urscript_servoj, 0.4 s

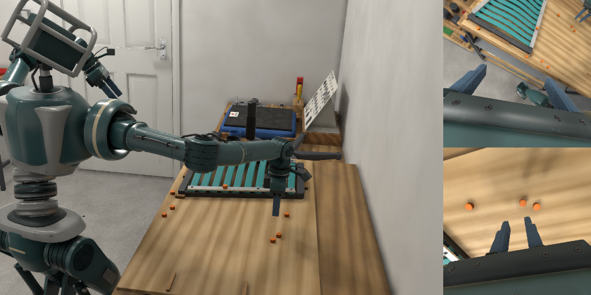R joints 81 106 -93 82 -86 80 52, 247 -670 900, -1 0 -100, -97 -25 1, 28. L joints 109 29 -71 125 -82 73 -136, 323 -37 1160, 26 -54 -80, -86 -51 7, 110. Torso joints 379. Base. Camera -1011 -1003 1641, 85 36 -38, 40 -92 3
servoj([1.4119, 1.8423, -1.6146, 1.4364, -1.5033, 1.3893, 0.9032]) # right
rq_move(190) # right
servoj([1.9080, 0.5143, -1.2390, 2.1790, -1.4229, 1.2675, -2.3663]) # left
rq_move(0) # left
set_torso([0.379])
set_base([0.000, 0.000, 0.0000])

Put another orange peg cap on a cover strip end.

servoj([1.4595, 1.8418, -1.6885, 1.3628, -1.5002, 1.3627, 0.8287]) # right
servoj([1.9072, 0.5145, -1.2403, 2.1802, -1.4247, 1.2666, -2.3657]) # left
set_base([0.000, 0.000, 0.0005])
